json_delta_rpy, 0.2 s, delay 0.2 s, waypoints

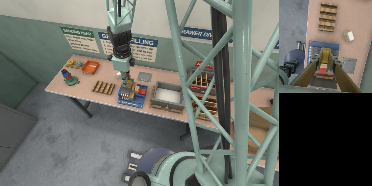R 496 423 134, 0 0 -100, 100 -1 0, 24. Camera 46 225 761, 51 12 -85, 23 -97 0

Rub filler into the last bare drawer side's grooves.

{"arm": {"position": {"x": -59.9, "y": -1.7, "z": -3.8}, "rotation": {"roll": -0.4, "pitch": -0.2, "yaw": 0.4}, "grip": 0.07}}
